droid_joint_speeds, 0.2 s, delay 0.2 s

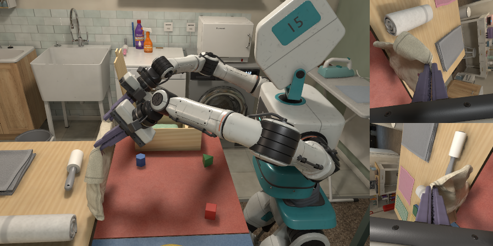R joints 110 14 -90 70 -106 61 -44, 696 14 279, 72 27 -64, -62 -17 -77, 3. L joints 133 35 -124 88 -90 46 138, 681 180 278, 76 -13 -63, 63 -11 77, 4. Torso joints 315. Base. Camera 445 893 773, -2 -87 -50, -100 0 3

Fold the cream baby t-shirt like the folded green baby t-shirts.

[0.00, 0.13, -0.03, 0.40, 0.00, 0.15, 0.24, 1.00, 0.09, 0.11, -0.05, 0.37, -0.09, 0.11, 0.21, 1.00, 0.000, 0.000, 0.000, 0.00]
